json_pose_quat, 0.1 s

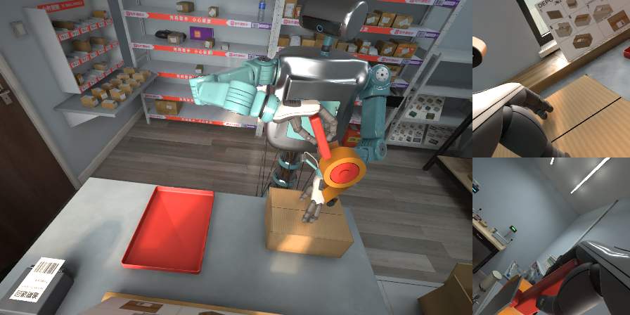R 511 -137 494, 14 65 -75, 10 74 66, 17, tips 14 31 124, 22 62 125, 4 65 126. L 471 -72 143, 1 -27 -96, -100 9 -4, 81, tips 16 0 126, 21 -98 127, 5 -94 125. Base. Camera 956 -363 797, -75 4 -66, -1 100 6
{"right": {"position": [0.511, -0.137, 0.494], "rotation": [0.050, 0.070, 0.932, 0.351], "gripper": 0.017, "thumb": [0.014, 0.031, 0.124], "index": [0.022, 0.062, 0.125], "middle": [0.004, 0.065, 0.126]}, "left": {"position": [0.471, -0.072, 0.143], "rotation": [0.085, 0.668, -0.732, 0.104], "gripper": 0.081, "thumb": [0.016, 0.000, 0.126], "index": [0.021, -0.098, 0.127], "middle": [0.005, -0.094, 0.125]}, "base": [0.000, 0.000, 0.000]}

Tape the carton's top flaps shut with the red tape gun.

{"right": {"position": [0.513, -0.082, 0.492], "rotation": [0.051, 0.069, 0.940, 0.330], "gripper": 0.002, "thumb": [0.019, 0.058, 0.113], "index": [0.021, 0.044, 0.118], "middle": [0.004, 0.053, 0.122]}, "left": {"position": [0.472, -0.070, 0.132], "rotation": [0.085, 0.669, -0.732, 0.101], "gripper": 0.065, "thumb": [0.015, -0.005, 0.126], "index": [0.021, -0.096, 0.127], "middle": [0.005, -0.095, 0.126]}}
